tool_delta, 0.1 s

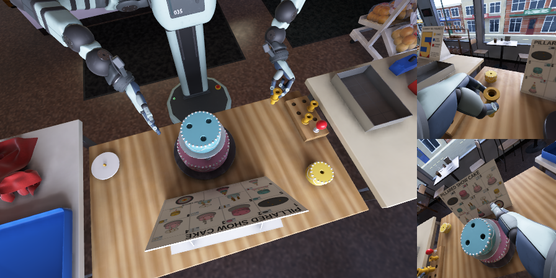R -155 486 329, 93 34 9, -13 57 -81, 25, tips 46 87 63, 22 121 81, 3 129 86, -15 122 82. L 223 600 441, -37 68 -63, -86 0 51, 9, tips 13 -24 104, 13 -52 105, 6 -37 53, -8 -36 47. Base. Camera 799, -5 91 40, 100 5 0

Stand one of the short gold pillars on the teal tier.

R500500500500500500499t500500500i500499500m500500500r500499501 L550529514493500507491t501492498i501508498m500500500r500501501 B500500500
